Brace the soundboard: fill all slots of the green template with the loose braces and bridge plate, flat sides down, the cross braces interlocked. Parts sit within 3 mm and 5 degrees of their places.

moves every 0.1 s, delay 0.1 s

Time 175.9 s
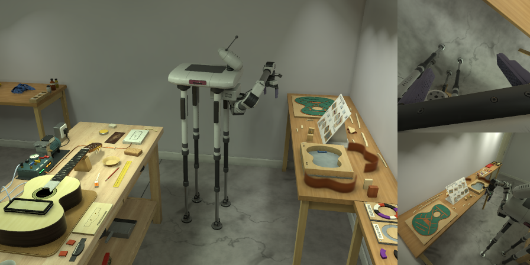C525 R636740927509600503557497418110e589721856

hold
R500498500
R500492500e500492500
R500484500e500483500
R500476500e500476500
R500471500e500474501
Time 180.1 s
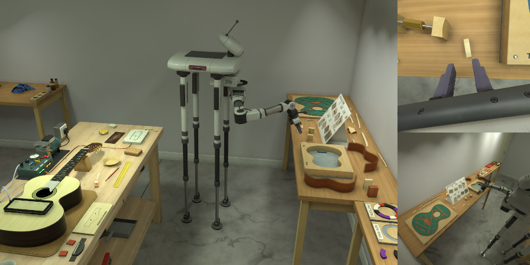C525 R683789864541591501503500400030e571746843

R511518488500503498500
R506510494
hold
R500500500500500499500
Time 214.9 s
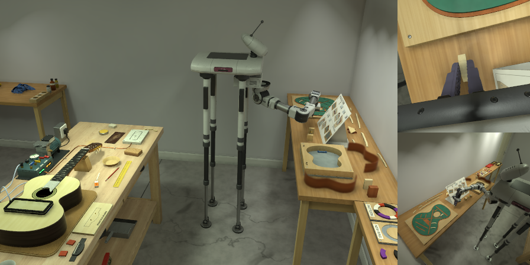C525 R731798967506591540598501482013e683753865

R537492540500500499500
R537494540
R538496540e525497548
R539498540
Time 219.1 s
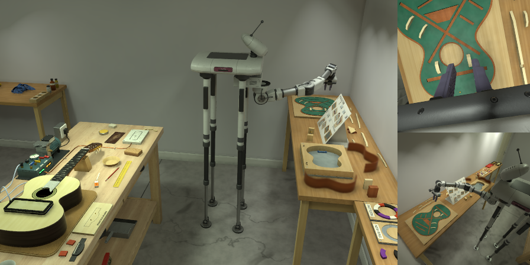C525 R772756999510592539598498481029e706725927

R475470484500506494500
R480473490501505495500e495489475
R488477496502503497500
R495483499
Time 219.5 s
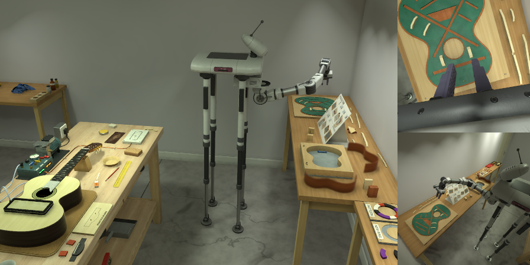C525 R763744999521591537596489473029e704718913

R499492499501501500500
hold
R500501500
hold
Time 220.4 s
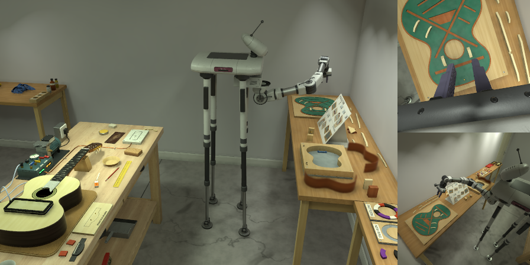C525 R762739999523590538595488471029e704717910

B530472502
B535468503
B540464503
B543460504
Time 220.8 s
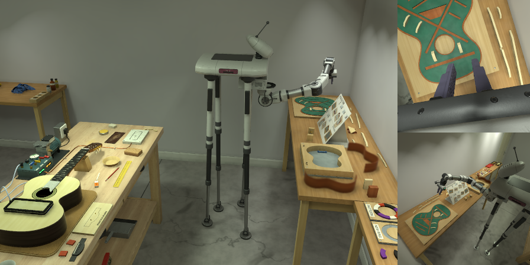C525 R771739994523590538595488472029e713717899

B546457504
B548456504
B549455504
B549455504
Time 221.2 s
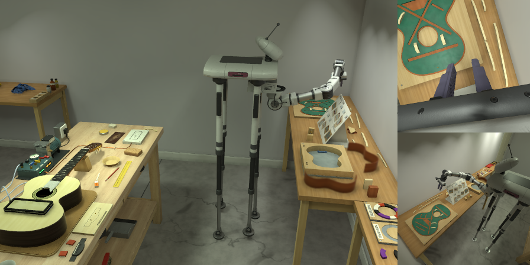C525 R784739976522590538595488473029e728717881

B548456504
B545459503
B541462503
B537466503
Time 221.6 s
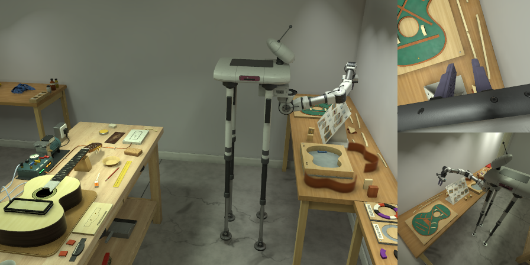C525 R799739958522590539596488474029e743717861

B533470503
B527475502
B520481502
B513488501
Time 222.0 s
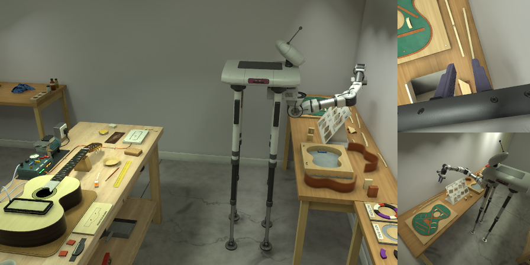C525 R810739944521590539596488474029e755717848

B506494501
hold
hold
hold
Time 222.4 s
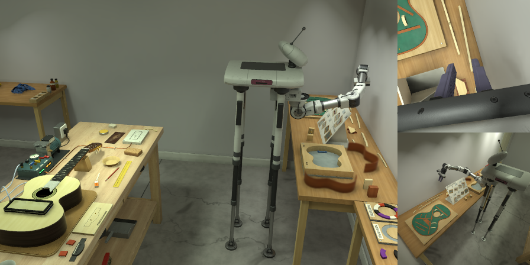C525 R812739941521590539596488475029e758717844

hold
hold
R499504493
R498510484
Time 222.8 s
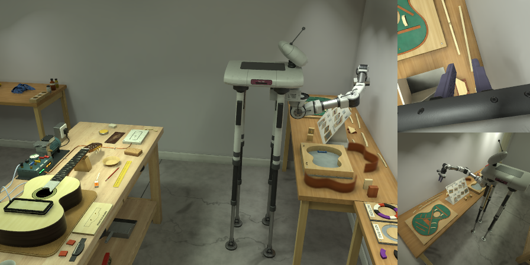C525 R812739941521590539596488475029e757717844

R498517472
R497522465500499499500
R496526459
R495529456500498499500
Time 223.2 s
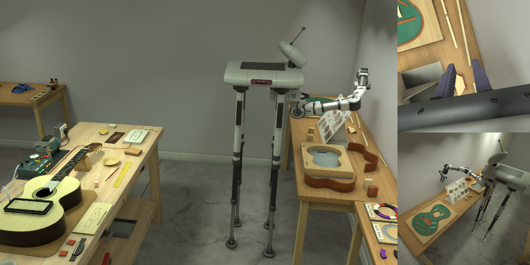C525 R811745932522589539596487475029e757721834

R495530455
R494531456500499499500
R494531456500499499500
R494531455
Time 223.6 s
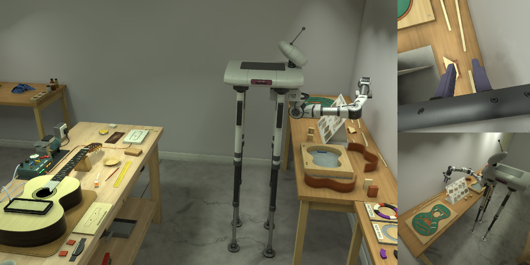C525 R809757915523589540596486477029e752729816

R495529454500499500500
R496528454500499500500
R496527453
R496527453e474524469
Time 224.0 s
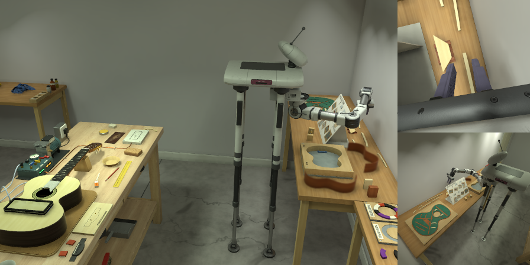C525 R807769896523589540596485478029e743738800

R496527453500499500500
R496526455
R497525460
R498523467500500500500
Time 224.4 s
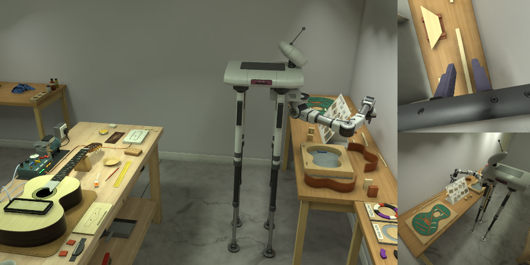C525 R805779878523588541597485479029e732747788

R500520478
R501516486
R501510494
hold
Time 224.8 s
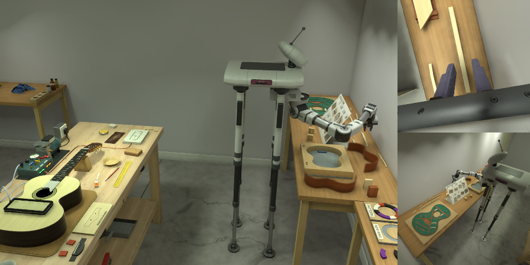C525 R805787868523588541597485479029e726752784

hold
hold
hold
R499506506
R499514512
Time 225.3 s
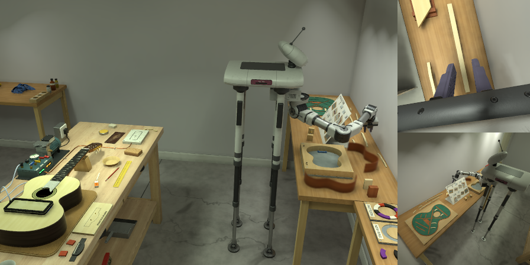C525 R805788867522588541597485479029e726753783

R500525519
R503532521
R506535520
R508532517
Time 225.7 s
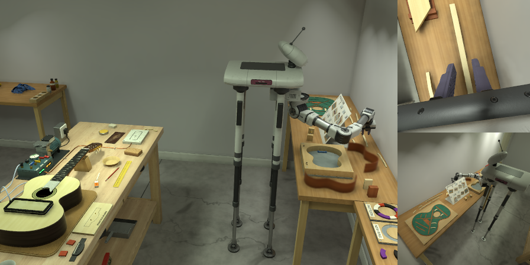C525 R805799875522588541597485479029e728757786

R507526512
R505519509
R503510504
hold
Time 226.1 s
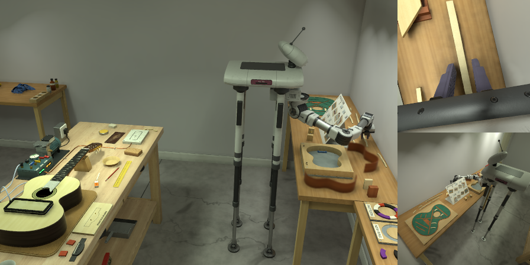C525 R808808879522588541597485479029e731761791

R500500500
hold
hold
R500500500500500500471
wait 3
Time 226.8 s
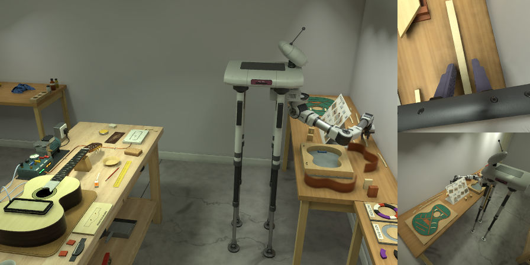C525 R808809880522588541597485479025e731762791

hold
hold
R500495500
R500485500
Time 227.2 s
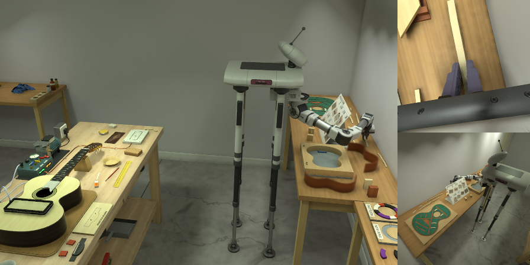C525 R808809880522588541597485479011e731762791

R499470501
R499457502
R498448503e507477501
R497443505500501500500
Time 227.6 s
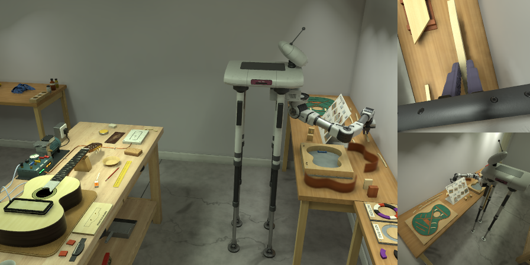C525 R808796880523588541597485479011e732756790

R495442509500502500500
R493442512500503500500
R491443517500504500500
R489445520500505500500
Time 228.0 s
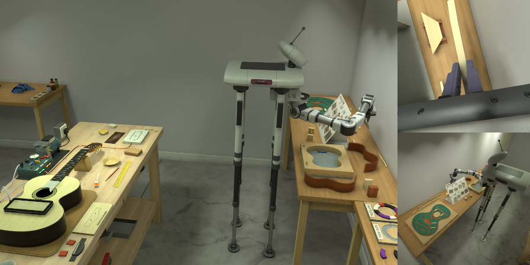C525 R806773884524588540596485476011e736745792

R486448525500506500500
R484452529499507501500
R481457534499509501500
R479461538499510500500
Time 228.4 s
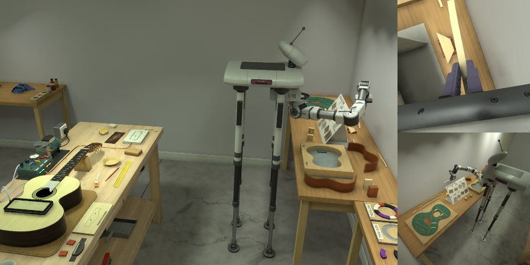C525 R800752894527589537593485467011e740730797

R477466542500511500500
R476471545500511501500
R475477547500512501500e513470538
R474482549500513500500
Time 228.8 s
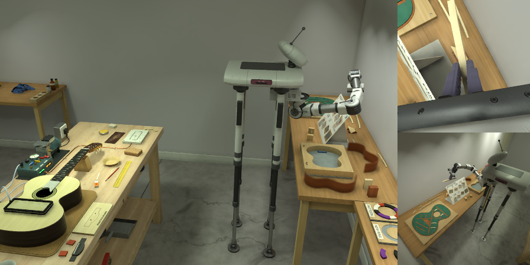C525 R791739911532589532587485454011e745716808

R474488550500514500500e512474547
R474492551500514501500e515486553
R474497552500514501500e515492558
R474502552500514501500e511492559
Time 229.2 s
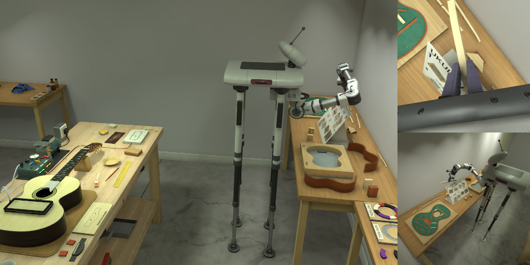C525 R780734931537590525577485438011e750706826

R475506552500515500500e510499562
R476510551500516501500e507503564
R480517551501517501500
R484523549501517500500
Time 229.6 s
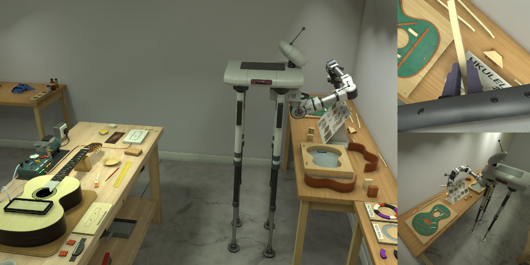C525 R771737951540590516562486423011e754705851

R487531546502517500500
R493539541503517500500
R499546535503517500500
R503551530503516499500
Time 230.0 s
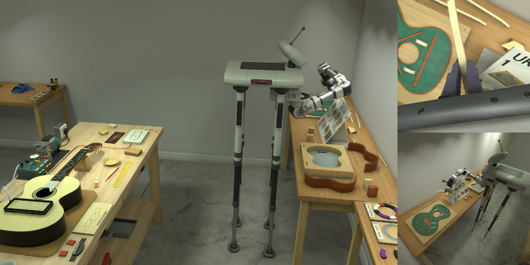C525 R766751969543590508542488410011e753707873

R503552528503516499500
R502552528504516499500
R499549531504516500500e490524537
R496547534504517500500
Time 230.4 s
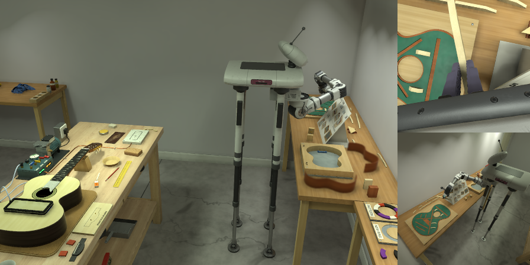C525 R767771981546589502520491402011e751717888

R491543538504517500500
R488542539504517499500
R486538538504515499500
R486534535503513500500
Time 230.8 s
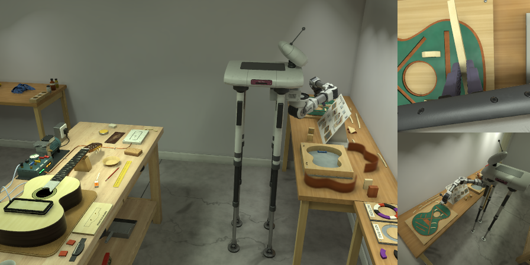C525 R764789995546589495497496400011e743727906

R489527528503511500500
R492522520502508500500
R496515511
hold
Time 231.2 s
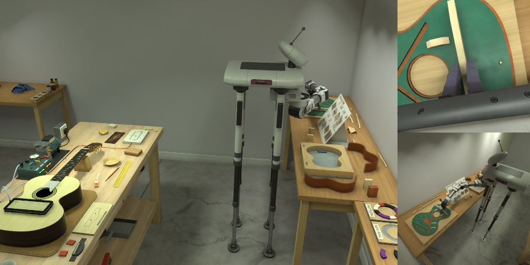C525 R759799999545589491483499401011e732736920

R500501501
hold
hold
R500500500500501500500
hold
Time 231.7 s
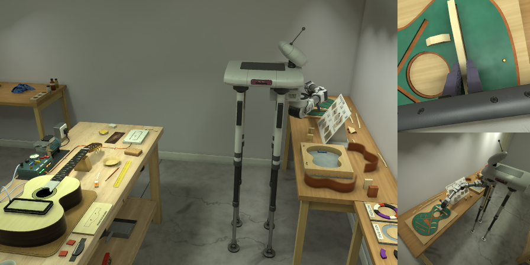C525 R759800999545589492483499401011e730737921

R500502500
R500505499
R500508499
R500508499
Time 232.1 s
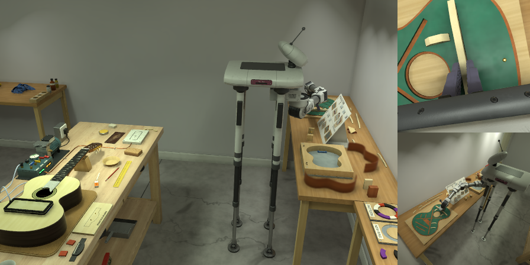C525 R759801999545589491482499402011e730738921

R500506500
hold
hold
R499502500
R498502500
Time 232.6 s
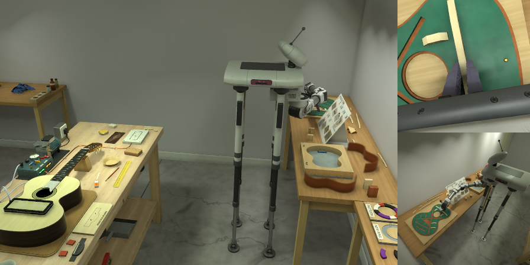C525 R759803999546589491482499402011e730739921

hold
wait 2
R500500500500500500540
R500500500500500500540
R500500500500500500540
